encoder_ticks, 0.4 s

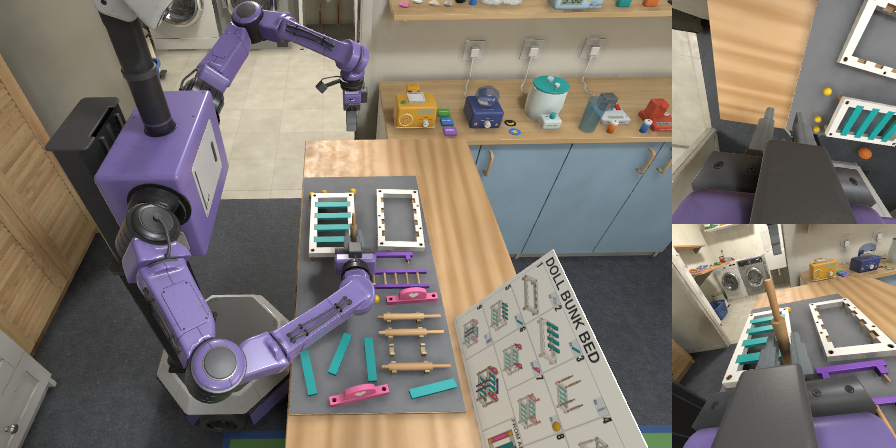R joints 56 58 103 101 -9 -53 -83, 475 -66 104, 0 98 -18, 100 0 0, 20. L joints 140 60 43 106 -38 -99 65, 481 320 190, 0 -1 -100, 1 -100 1, 29. Torso joints 703. Base. Camera 434 -801 926, 0 69 -72, 100 -1 -1
2680,2704,3223,3200,1942,1444,1101,20,3644,2734,2533,3253,1618,918,2789,29,703,0,0,2048

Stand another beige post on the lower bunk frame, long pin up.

2678,2725,3228,3201,1959,1421,1100,28,3644,2734,2533,3253,1619,918,2790,29,703,0,0,2048
